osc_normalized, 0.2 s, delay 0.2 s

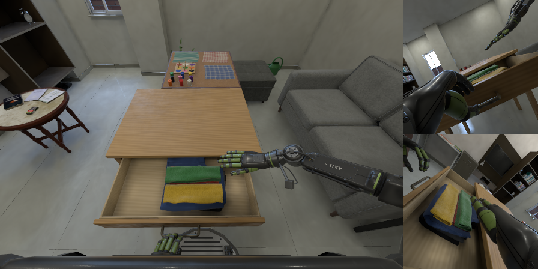R 386 -168 801, 6 28 -96, 16 95 28, 29, tips 56 104 74, 27 143 97, 4 154 102, -18 145 98, -40 123 85. L 134 82 731, 65 -28 -71, -74 -1 -67, 33, tips 15 -23 125, 21 -71 126, 4 -71 126, -13 -72 122, -28 -73 109. Base. Head 0 50. Camera 96 -1 1402, 64 0 -77, 0 -100 0

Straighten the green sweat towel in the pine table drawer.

[0.000, 0.000, 0.000, 0.000, 0.000, 0.000, 0.40, 0.000, 0.000, 0.000, 0.000, 0.000, 0.000, 0.000, 0.000, 0.000, 0.000, 0.000, 0.000, 0.000, 0.000, 0.000, 0.000, 0.000, 0.000, 0.000, 0.000, 0.000, 0.31, 0.000, 0.000, 0.000, 0.000, 0.000, 0.000, 0.000, 0.000, 0.000, 0.000, 0.000, 0.000, 0.000, 0.000, 0.000, 0.000, 0.000, 0.000, 0.000, 0.000]
